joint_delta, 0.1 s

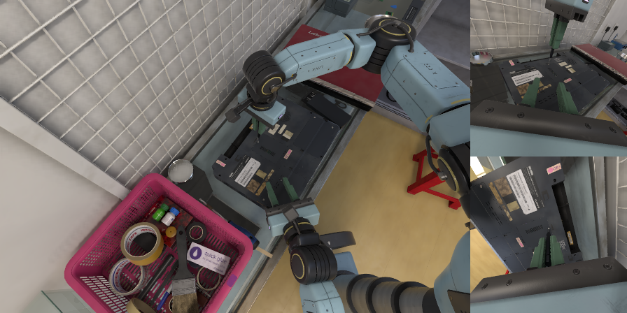R joints -30 79 34 112 -98 96 -24, 313 -509 123, 1 0 -100, 63 -77 1, 9. L joints 55 -10 -89 85 -143 25 20, 300 -341 104, 8 -94 -34, -100 -9 0, 34. Torso joints 403. Camera 413 -145 734, -3 -43 -90, -98 17 -5

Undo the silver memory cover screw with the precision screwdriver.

R476506512500501488207491 L501499500498501499500500
